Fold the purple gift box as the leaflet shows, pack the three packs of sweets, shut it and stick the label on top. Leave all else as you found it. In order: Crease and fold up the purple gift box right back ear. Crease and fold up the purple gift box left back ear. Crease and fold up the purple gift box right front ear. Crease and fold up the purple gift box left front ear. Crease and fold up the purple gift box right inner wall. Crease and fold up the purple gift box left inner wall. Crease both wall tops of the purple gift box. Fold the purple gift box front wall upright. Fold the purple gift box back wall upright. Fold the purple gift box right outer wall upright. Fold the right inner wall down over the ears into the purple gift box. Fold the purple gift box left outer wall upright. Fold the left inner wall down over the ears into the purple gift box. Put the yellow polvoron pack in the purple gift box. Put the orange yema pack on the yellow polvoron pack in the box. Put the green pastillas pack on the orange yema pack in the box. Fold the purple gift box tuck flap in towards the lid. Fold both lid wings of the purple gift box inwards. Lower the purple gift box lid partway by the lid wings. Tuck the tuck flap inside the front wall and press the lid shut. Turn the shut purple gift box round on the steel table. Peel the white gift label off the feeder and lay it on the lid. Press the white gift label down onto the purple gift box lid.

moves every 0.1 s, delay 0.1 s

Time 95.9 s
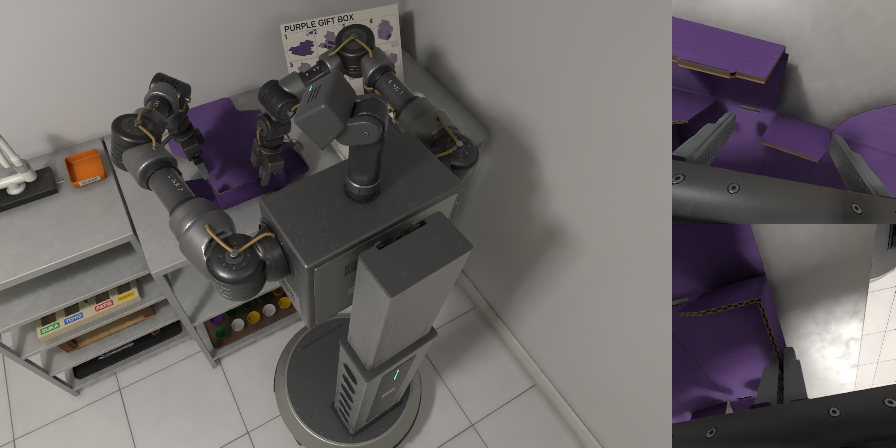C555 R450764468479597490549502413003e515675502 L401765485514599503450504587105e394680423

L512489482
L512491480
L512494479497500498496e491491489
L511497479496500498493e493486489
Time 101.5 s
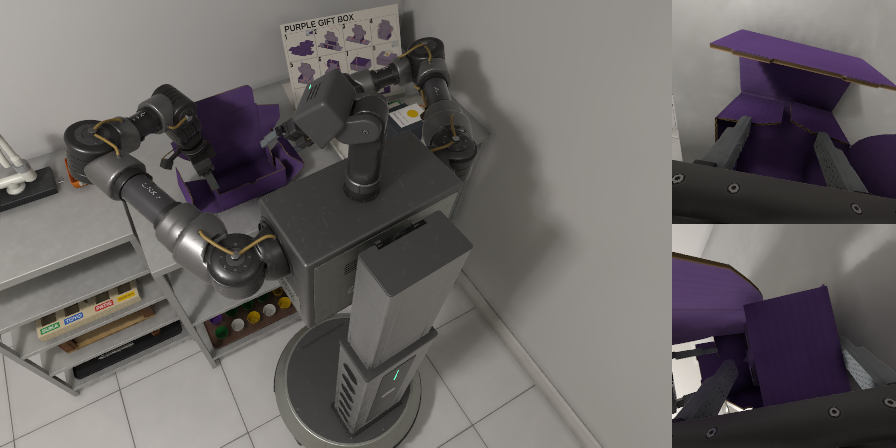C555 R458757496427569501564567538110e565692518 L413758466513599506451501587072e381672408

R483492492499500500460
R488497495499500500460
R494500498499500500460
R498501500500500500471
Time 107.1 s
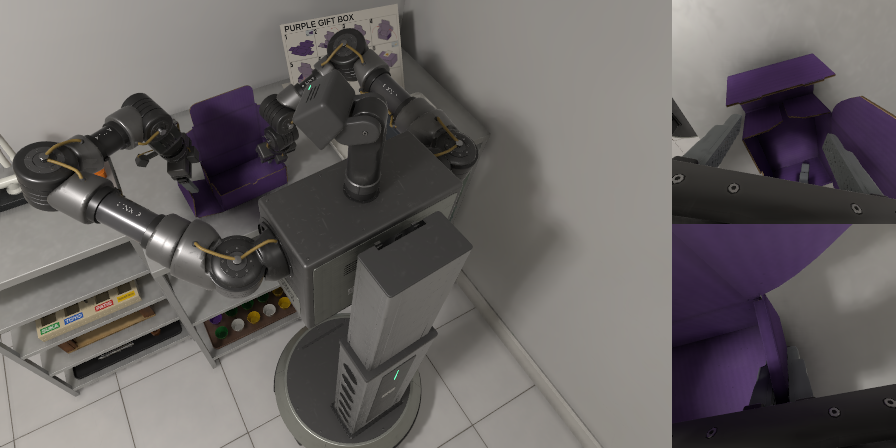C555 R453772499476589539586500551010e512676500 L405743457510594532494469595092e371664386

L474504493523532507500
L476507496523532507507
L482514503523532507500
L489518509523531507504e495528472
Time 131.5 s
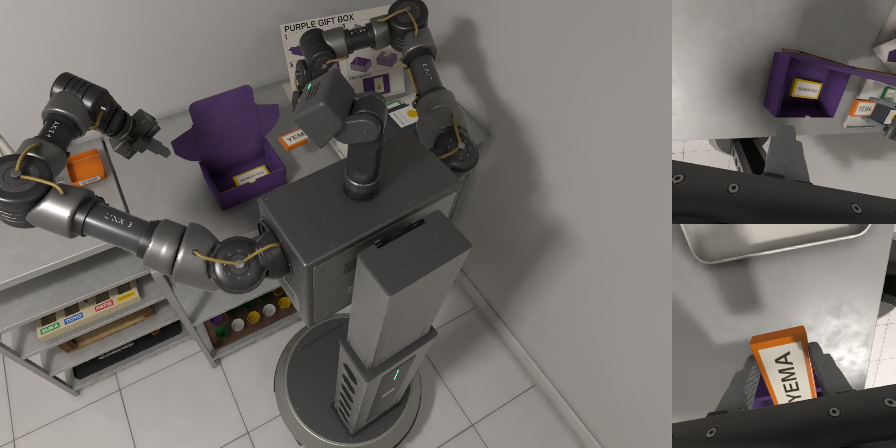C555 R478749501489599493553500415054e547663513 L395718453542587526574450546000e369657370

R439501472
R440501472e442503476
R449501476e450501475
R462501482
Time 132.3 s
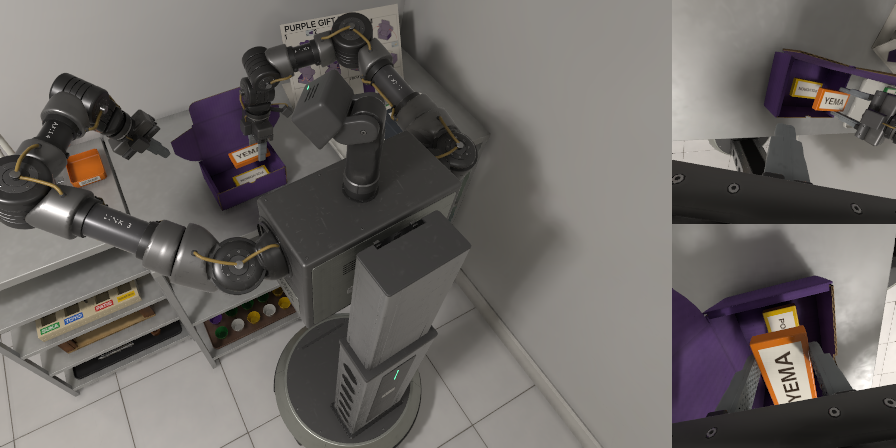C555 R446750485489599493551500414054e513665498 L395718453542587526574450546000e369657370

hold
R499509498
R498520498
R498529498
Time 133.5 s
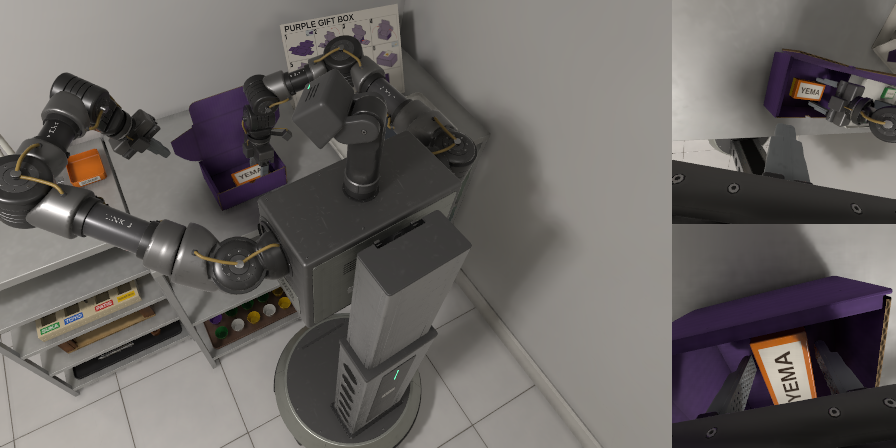C555 R445771484489599493551500414066e509680499 L395718453542587526574450546000e369657370

R500499500
hold
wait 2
R502484501e504485501
R504467502
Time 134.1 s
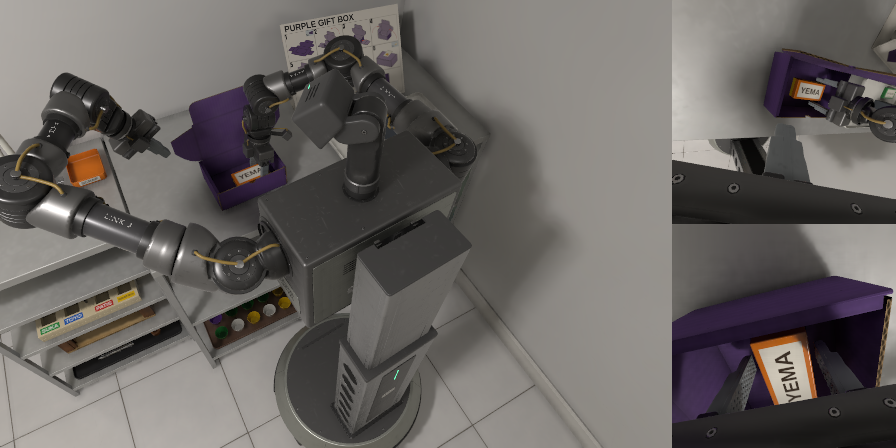C555 R445771484489599493551500414066e509680499 L395718453542587526574450546000e369657370

R511451506
R521450509500500500497
R538464518
R553484525e552485523
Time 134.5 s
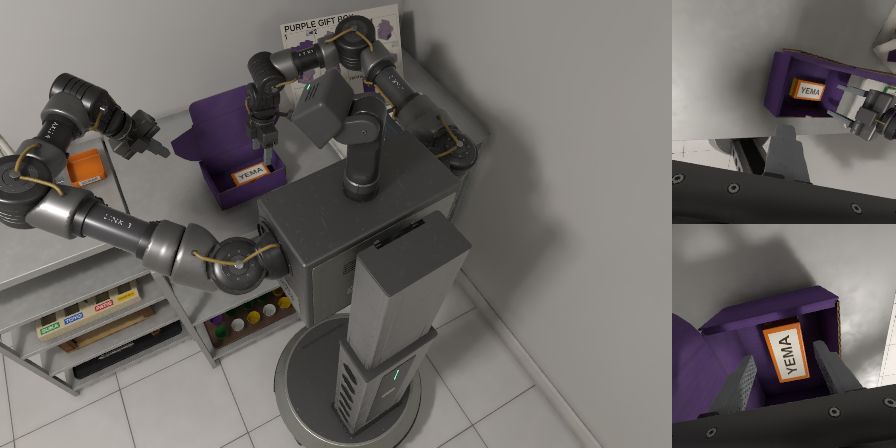C555 R450752487488599494551501414063e515668501 L395718452542587527574450546000e369657370

R562497529499500499500
R563499530500500499497
R562499531500500499500
R560499532500499498497e555497511
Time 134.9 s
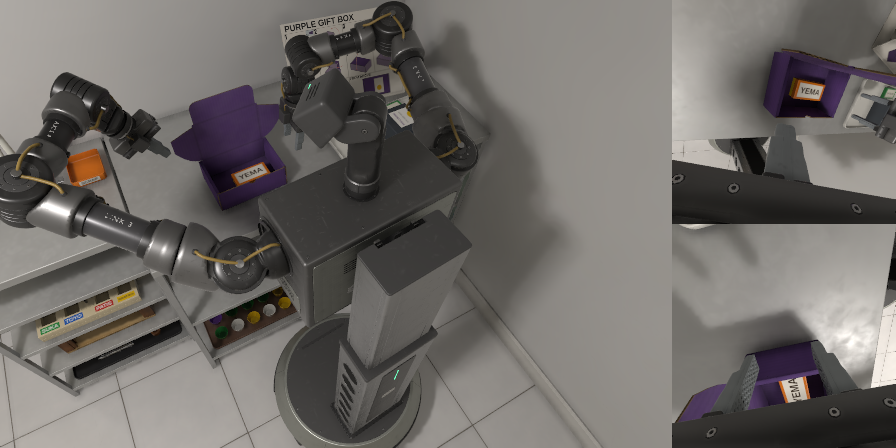C555 R474750499488599494551500414060e538664511 L396718453542587526574450546000e369657370

R558500536501499497500e552496507
R556500539501499497497e548498504
R554501541501499498500e545498501
R554500542501499498497e543499499
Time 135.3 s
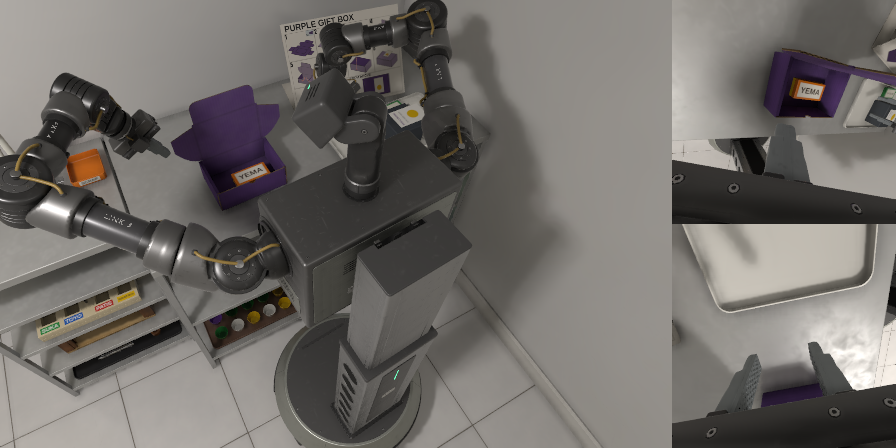C555 R497750515491599494552500415054e560664515 L395718453542587527574450546000e369657370

R555499542502499497500e539501498
R555499541502499497497e535502497
R554501542502499498500e531501496
R554502542501499498497e528501495
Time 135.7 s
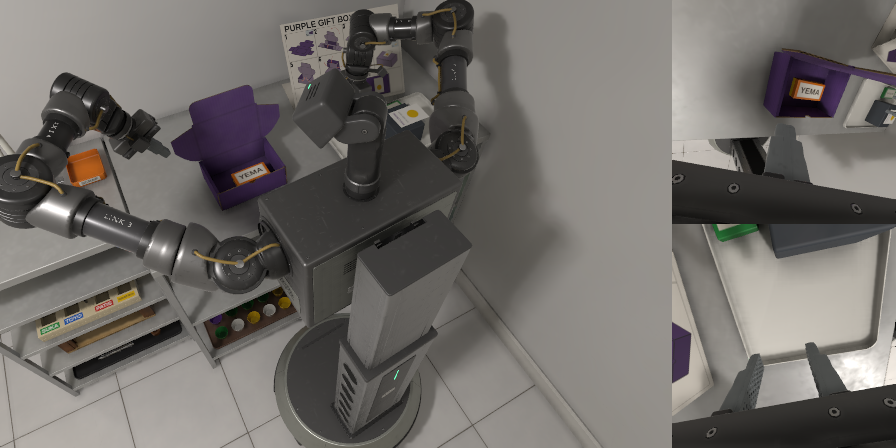C555 R519750532494600496554500416048e577664515 L395718453542587527574450546000e369657370

R554503542501499498500e522502496
R554504541502499498497
R554505541502499498500
R554506541502499497497
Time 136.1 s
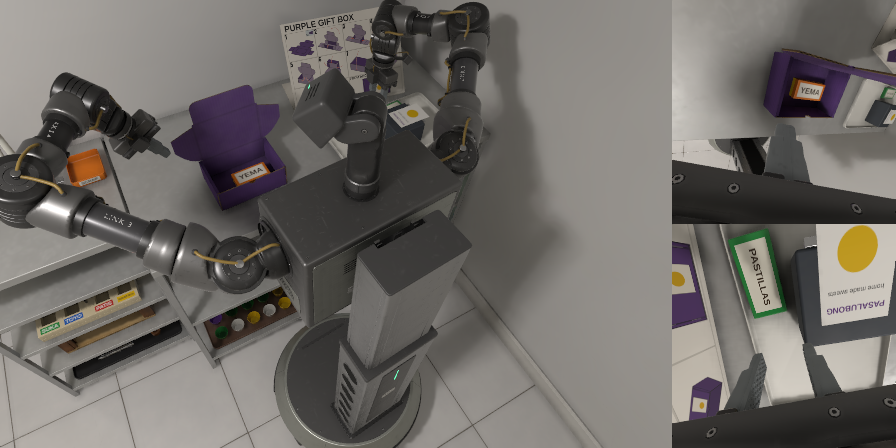C555 R541751550496600497555500417042e587665513 L395718453542587527574450546000e369657370

R553506542
R552505541502500498497
R544504534502499498500
R534503526502499498497
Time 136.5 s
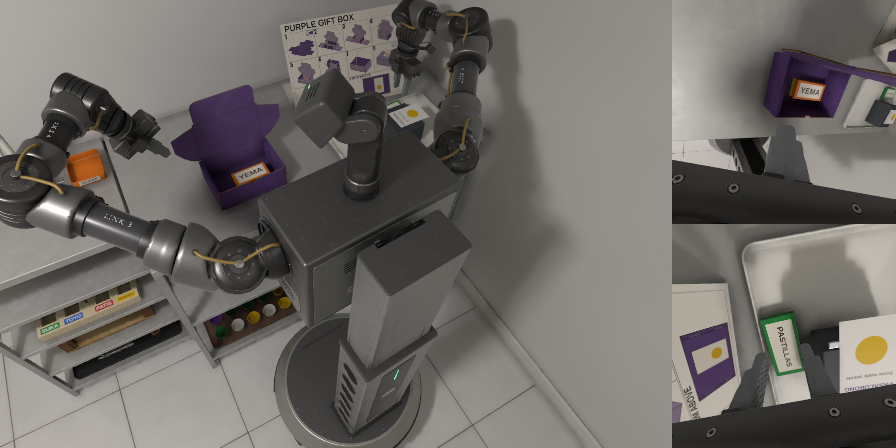C555 R562753567499600499556500417036e589668513 L395718453542587526574450546000e369657370

R517501515
R505500506501500499497
hold
R500500500500500500497
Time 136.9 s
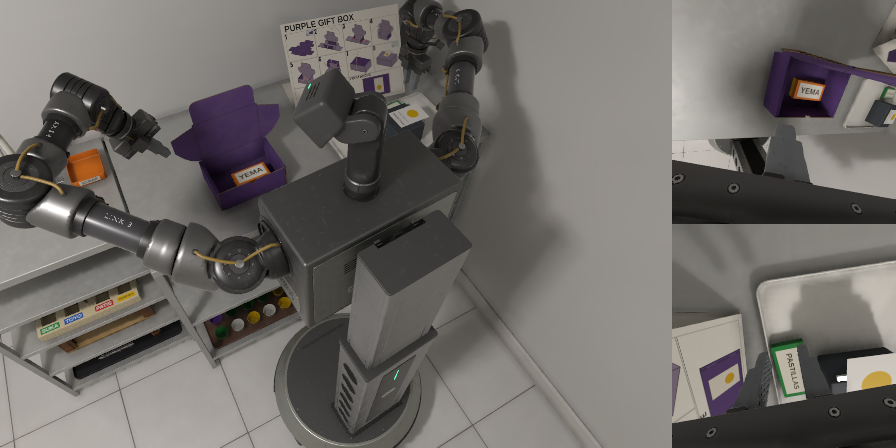C555 R569754572500600500556500417030e586670514 L395718453542587526574450546000e369657370

hold
R500500500500500500497
R500507499
R500518499500500500497
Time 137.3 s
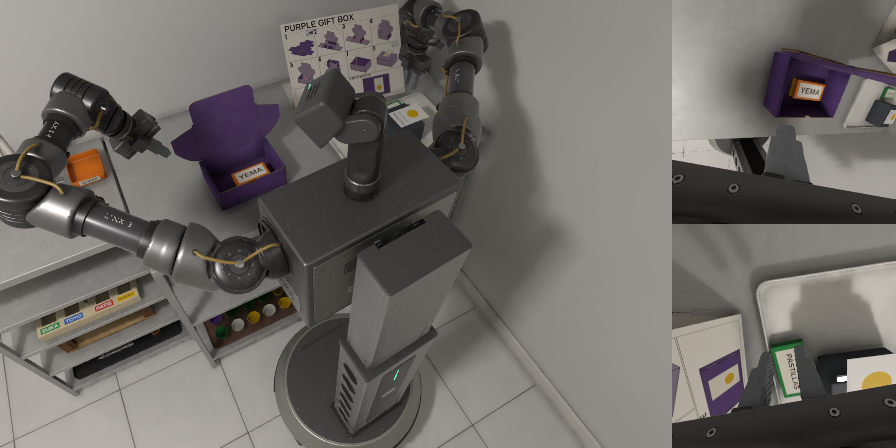C555 R569754572500600500556500417024e586670515 L396718453542587526574450546000e369657370

R500531499
R500539499
R500540499e501527503
R499534499e499527502
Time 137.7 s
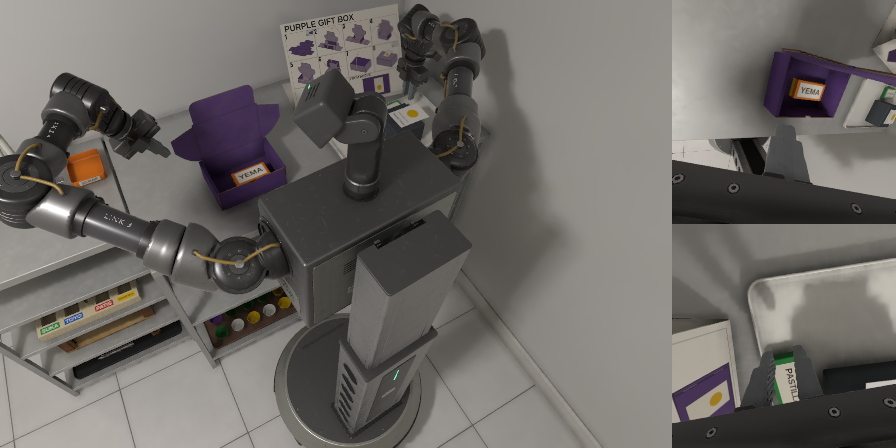C555 R569767572500600500556499417021e586677515 L395718453542587526574450546000e369657370

R495522497e500516501
R489510492
R479501485
R467499477
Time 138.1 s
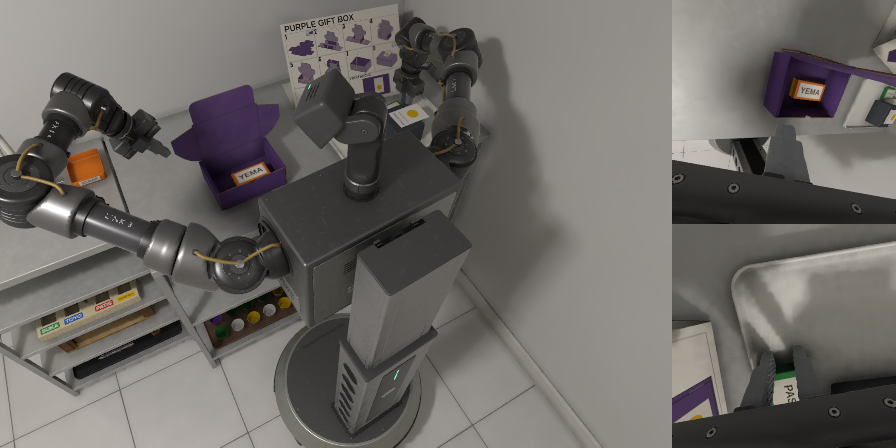C555 R566775570500600500556500417021e586684516 L395718453542587526574450546000e369657370

R459499472
R456500470
R455500470
R456500471e486495503
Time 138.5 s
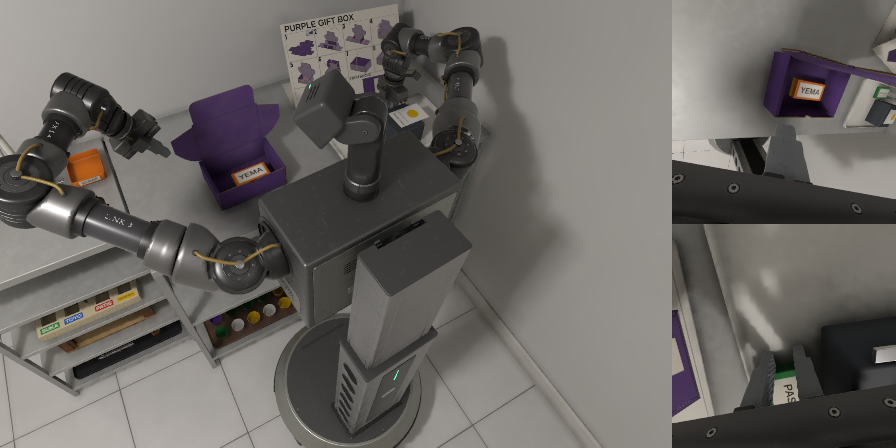C555 R550775558500600500556500417021e587683516 L396718453542587526574450546000e369657370

R462500474e485494503
R469499479e486495503
R480494486
R490483493
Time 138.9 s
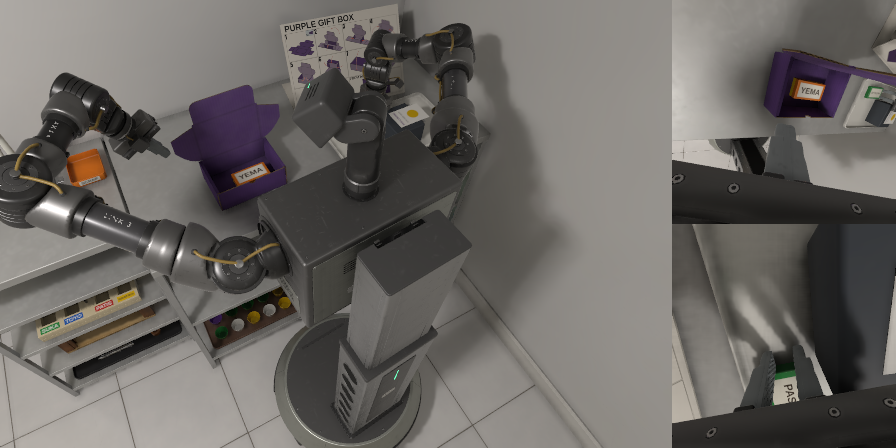C555 R536775548500600500556500417021e582681517 L395718453542587527574450546000e369657370

R490479493
R480482487
R471491482500500500540
R471497481500500500540
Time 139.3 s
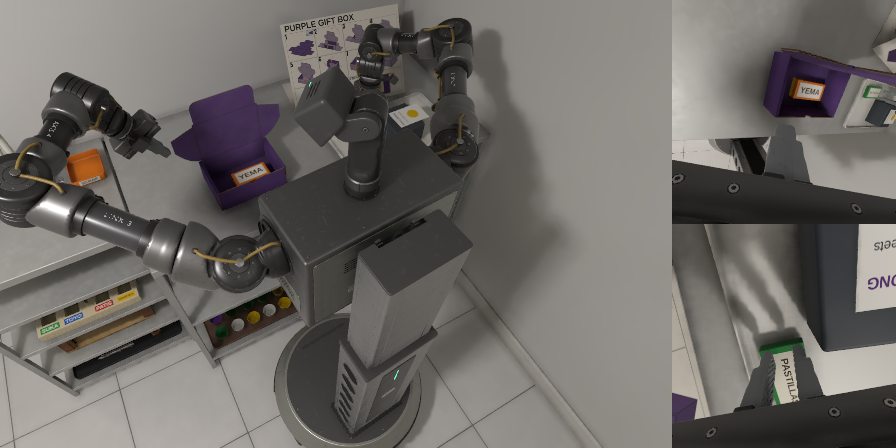C555 R529768544500600500556500417021e580677517 L396718453542587526574450546000e369656370

R478501486499500500540
R490501494499500500535
hold
hold
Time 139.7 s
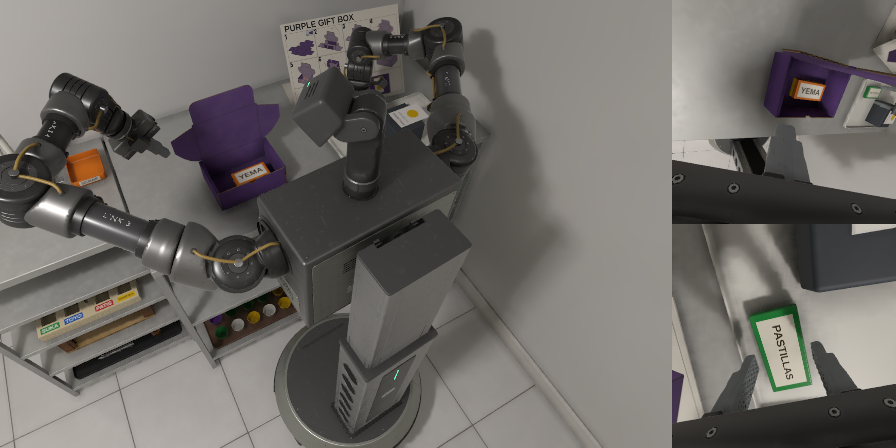C555 R522768539500600500556500417066e574677517 L395718453542587526574450546000e369656370

hold
hold
hold
R500506500
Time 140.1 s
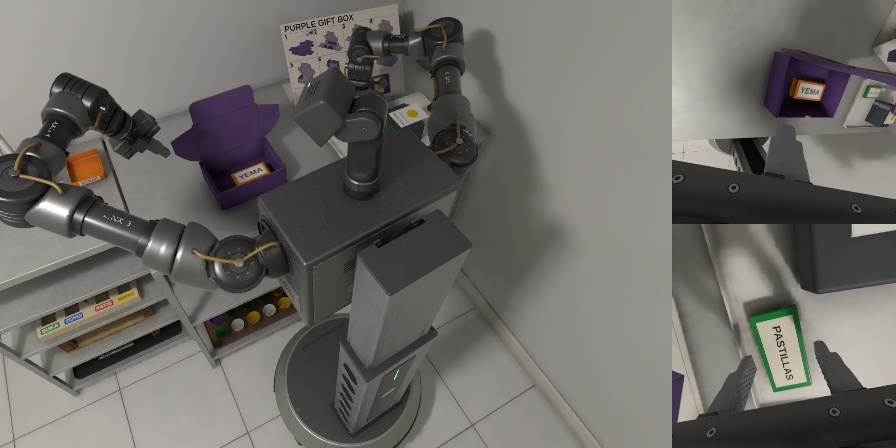C555 R522768539500600499556500417066e574677517 L395718453542587526574450546000e369656370

R501513501501499500500
R501517501
R500517500
R500510500
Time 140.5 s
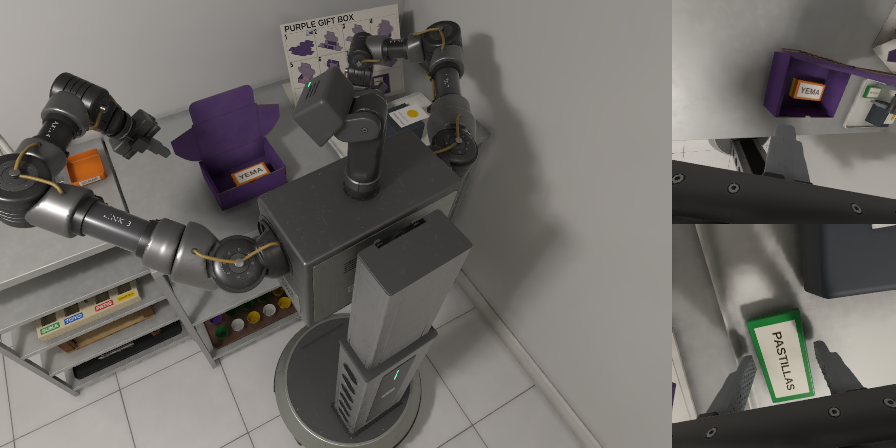C555 R522773539500600500557500418066e574680518 L395718453542587526574450546000e369656370

hold
R500500500
R500500500500500500497
hold
